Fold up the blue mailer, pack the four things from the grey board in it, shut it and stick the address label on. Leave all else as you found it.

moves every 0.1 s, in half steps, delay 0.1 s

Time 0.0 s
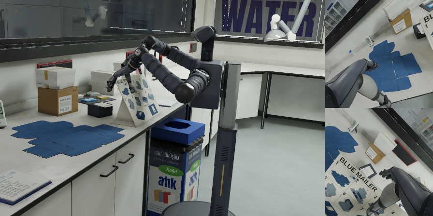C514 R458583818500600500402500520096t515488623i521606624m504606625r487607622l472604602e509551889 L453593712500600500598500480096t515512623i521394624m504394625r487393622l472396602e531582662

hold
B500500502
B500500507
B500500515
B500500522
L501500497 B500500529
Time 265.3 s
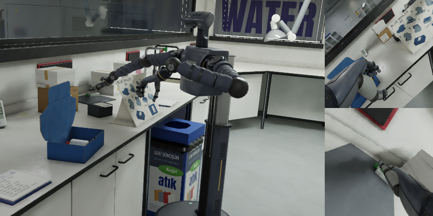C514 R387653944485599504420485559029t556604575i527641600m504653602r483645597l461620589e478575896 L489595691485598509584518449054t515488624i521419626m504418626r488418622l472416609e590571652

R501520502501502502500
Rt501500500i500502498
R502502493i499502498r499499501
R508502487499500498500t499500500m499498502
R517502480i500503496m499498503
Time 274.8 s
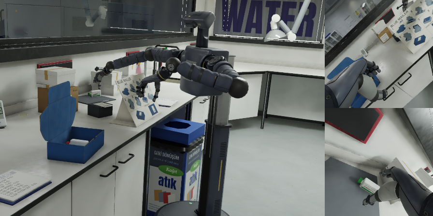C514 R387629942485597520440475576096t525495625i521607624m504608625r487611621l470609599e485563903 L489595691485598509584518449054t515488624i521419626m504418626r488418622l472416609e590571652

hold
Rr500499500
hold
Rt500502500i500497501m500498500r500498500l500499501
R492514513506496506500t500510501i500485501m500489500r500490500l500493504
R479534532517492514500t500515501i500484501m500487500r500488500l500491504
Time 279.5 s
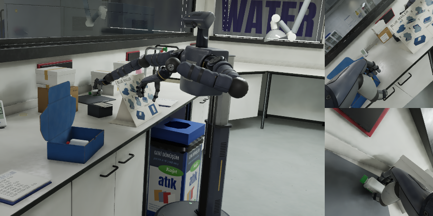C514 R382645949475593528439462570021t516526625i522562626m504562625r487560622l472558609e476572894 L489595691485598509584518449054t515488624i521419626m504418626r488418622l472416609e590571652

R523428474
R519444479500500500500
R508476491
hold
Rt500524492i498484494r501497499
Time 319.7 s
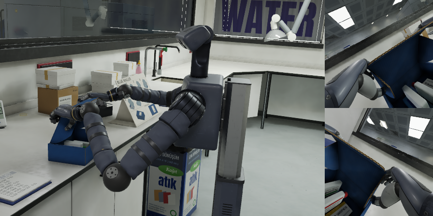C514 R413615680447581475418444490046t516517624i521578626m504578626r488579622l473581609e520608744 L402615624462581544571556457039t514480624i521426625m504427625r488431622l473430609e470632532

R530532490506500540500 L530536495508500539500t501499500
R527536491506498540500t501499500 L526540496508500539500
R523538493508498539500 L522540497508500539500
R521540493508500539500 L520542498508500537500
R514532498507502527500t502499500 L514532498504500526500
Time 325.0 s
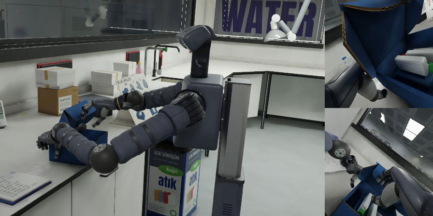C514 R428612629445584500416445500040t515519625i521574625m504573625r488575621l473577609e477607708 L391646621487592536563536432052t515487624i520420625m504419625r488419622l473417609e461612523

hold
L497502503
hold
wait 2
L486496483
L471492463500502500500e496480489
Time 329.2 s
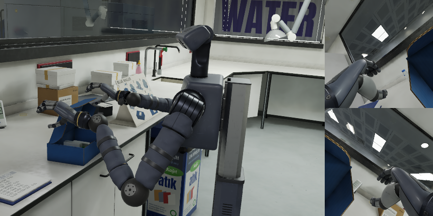C514 R416602705415549519452413511054t515512625i521581625m504581625r488582622l473584609e531617742 L393602597415550519548587489054t515488624i521419625m504419625r488418622l473416609e486644531

hold
R488506487495498491500 L493508517502506487500m500501500
R473512473490498482500 L488516533504512472500
R467514469490498480500 L483518539504516465500
R473516469490498482500 L485518538504516465500
R493512471492498488500 L498514534502512474500
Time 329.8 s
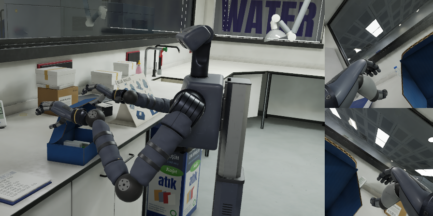C514 R412604700421559515443419515054t515512625i521581625m504581625r488582622l473584609e524618740 L391605603426563526561578487054t515488624i521419625m504419625r488418622l473416609e479640532

R511510475496498493500 L514510529501508485500
R518508477497498497500 L523508526499506492500
R516508478496498495500 L524508524500504494500t500499500i500501501r500501500l500501500
R513510475496496493500 L521510521500504494500
R509510474495494491500t500501500r500499500 L517510520501506491500
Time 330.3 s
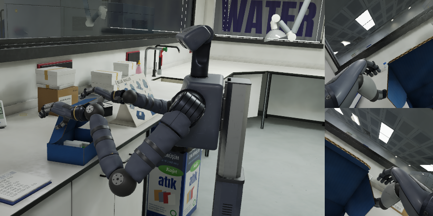C514 R413607694425565511437424518054t515512625i521581625m504581625r488582622l473584609e520620738 L394609611438572531571568482054t515488624i521419625m504419625r488418622l473416609e475638535

R502508479491490484500 L509504520500510487500
R495506485487486479500t501501500i500499500m500499500l500499500 L499502517498514482500t500499500r500501500l500501500e473472494
R489504487486484477500r500499500 L494502514498516480500t501494499i500503499m500501500
R489504485488482476500t501501500r500499500l500499500 L494502514498518480500t501490499i499505499m500502500r500501500
R490504482491478478500t501506499i500497500m500499499r500499500 L499504515498520482500t502485498i499508499m500504499
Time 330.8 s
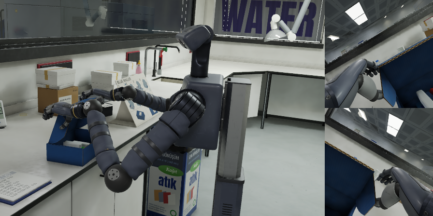C514 R413610687436577496424437517052t514514625i521580625m504580625r488581622l473583609e517616739 L396611617453580537578557474051t514486624i521420625m504420625r488420622l473418609e470633535

R492504482491474480500t501500500i500500501m501500500r500498500l500498500 L500504515499520484500t501502500i500500501m500499500r500502500l499501500
R496506480492472482500t501504500i500497500m500498500 L505504515498522486500t501507501m500500501
R498508482493474485500t501499500i499500500m500501500 L508504518499522490500t501510502m500500501l500501500
R500506479496478489500t502505500i500497500m500499500 L507506517498516492500t502507501
R502506479498482492500t502499500i500500501m500499500 L506506513499510496500
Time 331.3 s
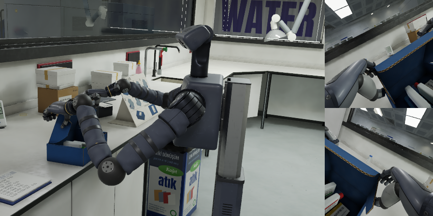C514 R412612682454586477411454501047t513517624i521578625m504579625r488579622l473581609e515609741 L398612622473587542578545457047t513484624i521423626m504421625r488421622l472419609e465627534

R499504484t503498500i501500500 L504504507499506498500t504502501
Rt504497501i500501500
R501502496500500500500t505497501 Lt504499500
Rt506498501 Lt504498500
Rt506498501
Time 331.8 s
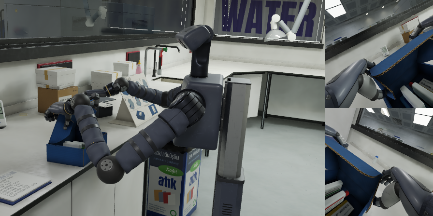C514 R412613679460587473410457494047t512517624i521578626m504578625r488579622l473581609e513608741 L399613623477588542577543452051t514488625i521423626m504422625r488422622l473419609e464626535

Rt506498500 Lt504497500
hold
Rt506498500 Lt503496499
hold
hold
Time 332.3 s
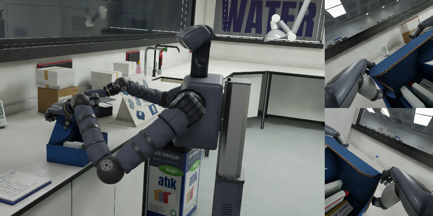C514 R412613679460588473410457494048t515515624i521578626m504578625r488579622l473581609e513608741 L399613623477588542577543453049t515486625i521423626m504422625r488422622l473419609e464626535

Lt503497500
Rt501500501
Lt502496500
R501500496
R499502490t501500500
R497502484t500500499e491500497
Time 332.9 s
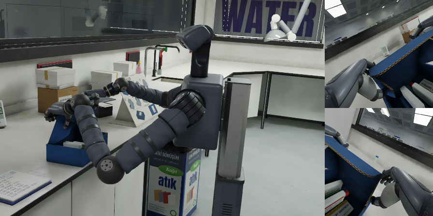C514 R412613678460588473410457494048t517515625i521578626m504578625r488579622l473581609e513608741 L399613623477588542577543453048t515485624i521423626m504422625r488422622l473419609e464626535

R498502482
R498500482
R499500484
R498502486t502501500
hold
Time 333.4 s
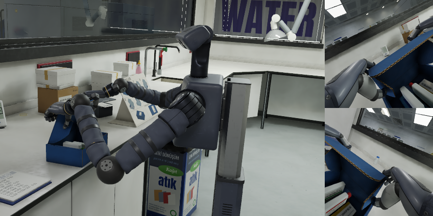C514 R412613674460588473410457494049t514515624i521578626m504578625r488579622l473581609e510609740 L398613623477588542577543453047t515484624i521423626m504422625r488422622l473419609e464627535

hold
R502502499501500502500t503501501 L502500499501500502500
R510506497502500512500 L510506497503500510500
R519512494505500522500 L521512493507498521500
R529518491507500529500 L529518493509498529500
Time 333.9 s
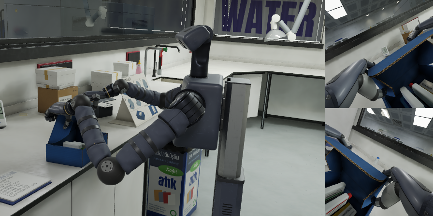C514 R412614673457586474412454494048t514515624i521578626m504578625r488579622l473581609e511610739 L399614623474586543575546453046t515483624i521423626m504422625r488422622l473419609e466628534

R530522490509502535500t503501500 L529522493510500530500
R530524490510502537500 L527526493510500532500t502499500
R529526491510500537500 L527526493508500533500
R526528496509500535500t503501500 L524528488508500533500i500500499
R525528500509500535500 L520530483510500532500t502500500
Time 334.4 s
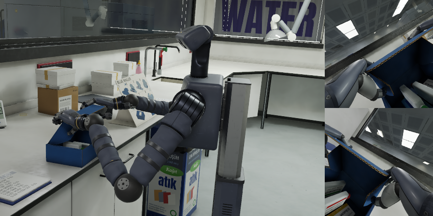C514 R419619671432571481430430489047t515516625i521578626m504578625r488579622l473581609e525622738 L406619621451571550558570458045t515482624i521423626m504422625r488422622l473419609e482640527

R523528501510500532500 L515530482510500530500
R519528500509500529500t502500500 L512528484509500527500t501501500
R513524500506500525500i500499499e553560448 L508524487507500523500
R511522501506502519500e545550450 L505520490505500517500t500500501i500500501
R507516502504502511500e527530466 L502512493501500510500t499500501
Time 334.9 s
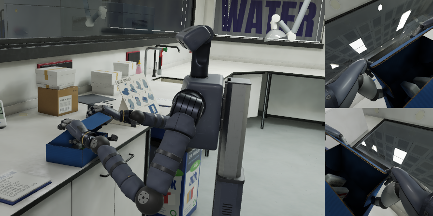C514 R424625671415550485452414482048t516516625i521578625m504578625r488579622l473581609e541639727 L409625617434551555537586465047t516484624i521422625m504422625r488422622l473419609e499648525

Re510512486
hold
Ri500500501
Rt501500500 L500500500
Lt500499499
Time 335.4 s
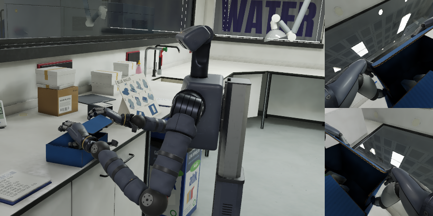C514 R425627671412546487456412481047t516516625i521578625m504578625r488579622l473581609e545642723 L410626616432548555533588465048t515485625i521422626m504422625r488422622l473419609e502649525

Ri500499500
Lt501498499
L501498502
Ri500499500 L501498504
hold
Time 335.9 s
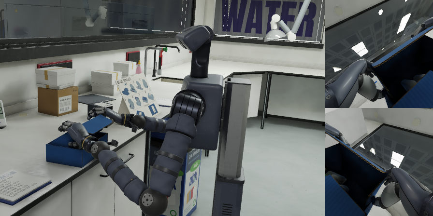C514 R425627671413547487456412481047t515516624i521578626m504578625r488579622l473581609e545642724 L410626616432548555533588465048t514485624i521422626m504422625r488422622l473419609e502648525

hold
Rt501500500i500499500
Lt502498500
R499498503
R499492511
R503476524500496494500t500503499i500498499r500494500l500494500e495458544
R514454538502490479500t500512498i500494499m500497500r500496500l500496500e484398595 L501500502i500500499
